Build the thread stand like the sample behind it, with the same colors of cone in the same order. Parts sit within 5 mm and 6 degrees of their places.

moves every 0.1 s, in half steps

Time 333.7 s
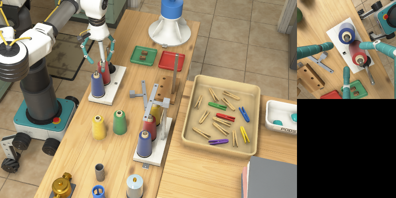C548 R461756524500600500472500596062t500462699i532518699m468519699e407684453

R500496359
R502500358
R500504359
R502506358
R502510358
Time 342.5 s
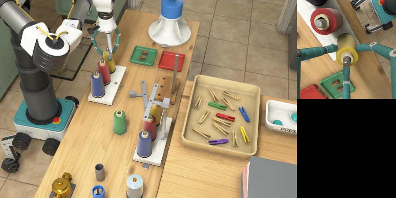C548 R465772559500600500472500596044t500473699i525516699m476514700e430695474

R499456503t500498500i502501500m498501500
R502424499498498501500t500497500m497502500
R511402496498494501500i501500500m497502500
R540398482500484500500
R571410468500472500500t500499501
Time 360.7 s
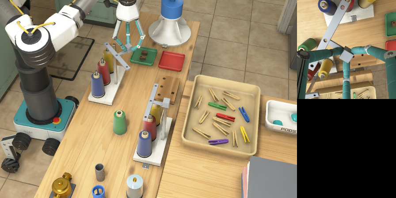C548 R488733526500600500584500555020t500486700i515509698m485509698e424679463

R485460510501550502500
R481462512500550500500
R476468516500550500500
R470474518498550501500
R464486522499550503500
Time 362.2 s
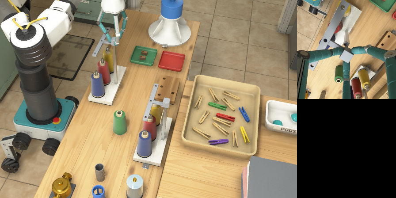C548 R475732534500600500597500477020t500486700i515509698m485509698e422675461

hold
hold
R498498505
R497498508
R494498513
R493498515
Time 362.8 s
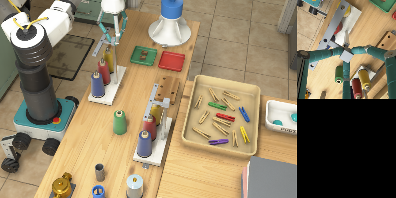C548 R475732535500600500597500477020t500486700i515509698m485509698e422675461

R491500516
R491500516
R491500516
R494502513
R497508510
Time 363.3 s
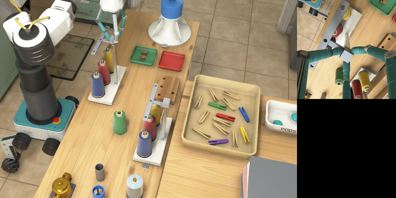C548 R473733537500600500597500477020t500486700i515509698m485509698e423676462

R498512505
R499512503
R499512503
R499512503501500502500
R501512502501500508500
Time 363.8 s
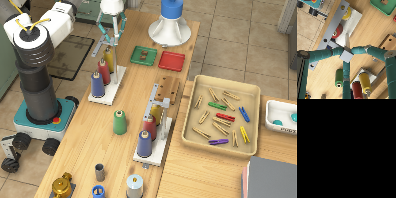C548 R473736537499600500597501477020t500486700i515509698m485509698e423677463

R504512500502500512500
R507510502
R509510501
R506508500
R506510500
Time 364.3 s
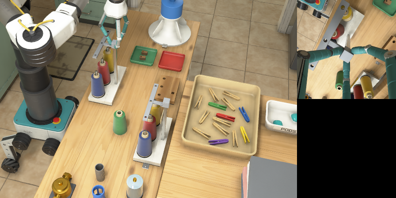C548 R475738537494600501597506477020t500486700i515509698m485509698e424678464

R506510500e497500499
R509510501
R509508501
R503506503499500498500
R495504504
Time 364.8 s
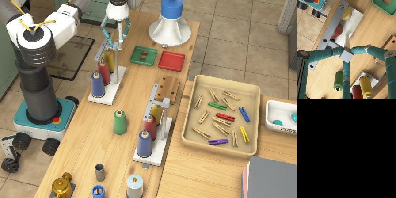C548 R476740537494600501597506477020t500485700i515509698m485509698e425679464

R489500504499500496500
R485498506499500496500
R481498507498500494500
R483498506
hold
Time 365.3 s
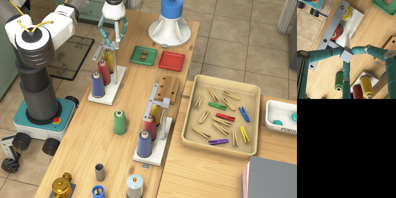C548 R474741537497600500597503477020t500486700i515509698m485509698e424679463

hold
hold
hold
Rt500499499i492496497m508496497
Rt500500499i500500501m500500501
Rt500499500i501501500m499501500
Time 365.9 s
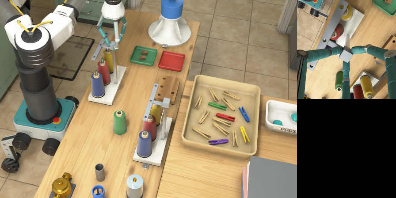C548 R473741537497600500597503477023t500484700i516509699m484509699e423679463

Ri501502500m499502500
Rt500499500i501501499m499501499
Rt500498500i502501500m498501500
Rt500490500i507504501m493504501
hold
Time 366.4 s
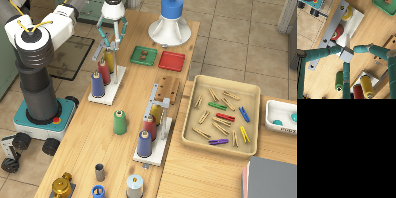C548 R473741537497600500597503477035t500477700i521513699m479512699e423679463

Rt500495499i504502501m496502501
Ri500499500m500500501
R499492503m502499500
R499480503i499499500
R499462503
R499440503
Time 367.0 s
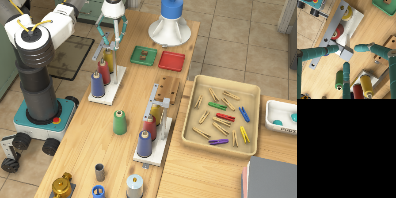C548 R474738537497600500597503477038t500475699i522513699m478513699e423678463

R499420503
R499400503e504444499
R497396503e500426496
R497404503
R497422503e495434498
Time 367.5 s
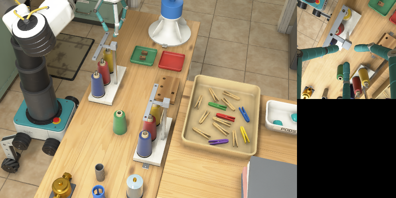C548 R474721537498600500597502477038t500475699i522513699m478513699e425667463

R497442503e495452498
R499462503e492460497
Re495478498
hold
hold
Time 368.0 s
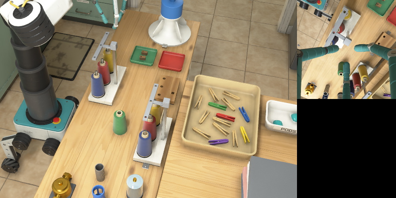C548 R474713537497600500597503477038t500475699i522513699m478513699e425659464

R497496503
hold
hold
hold
hold
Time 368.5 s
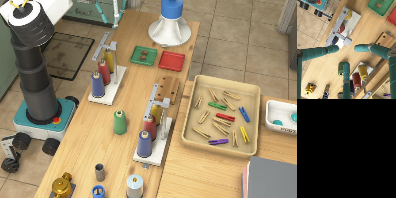C548 R473713537497600500597503477038t500475699i522513699m478513699e425659464

hold
hold
hold
hold
hold
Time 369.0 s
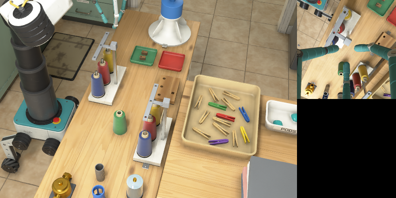C548 R473713537497600500597503477038t500475699i522513699m478513699e425659464

done
